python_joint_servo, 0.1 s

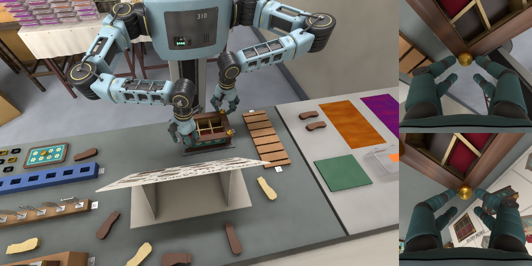R joints 76 33 -82 104 74 -96 35, 455 -105 94, 6 -8 -99, 82 57 1, 31, tips 18 -24 131, 19 24 131, -19 24 131, -19 -23 131. L joints 94 37 -103 126 -89 83 -38, 324 92 94, -8 6 -100, -60 -80 0, 31, tips 19 24 131, 19 -23 131, -19 -23 131, -19 23 131. Torso joints 670. Base. Camera 840 -119 691, -56 11 -82, 20 98 -1
right.servo_j([1.324, 0.580, -1.426, 1.822, 1.284, -1.681, 0.606])
right.gripper.move(0.031)
right.move_thumb(0.018, -0.024, 0.131)
right.move_index(0.019, 0.024, 0.131)
right.move_middle(-0.019, 0.024, 0.131)
right.move_ring(-0.019, -0.023, 0.131)
left.servo_j([1.644, 0.641, -1.792, 2.199, -1.551, 1.453, -0.668])
left.gripper.move(0.031)
left.move_thumb(0.019, 0.024, 0.131)
left.move_index(0.019, -0.023, 0.131)
left.move_middle(-0.019, -0.023, 0.131)
left.move_ring(-0.019, 0.023, 0.131)
torso.move(0.670)
base.move(0.000, 0.000, 0.000)

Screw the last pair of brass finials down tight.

right.servo_j([1.355, 0.596, -1.464, 1.832, 1.292, -1.596, -0.006])
left.servo_j([1.627, 0.651, -1.778, 2.198, -1.539, 1.411, -0.079])
left.move_index(0.019, -0.024, 0.131)
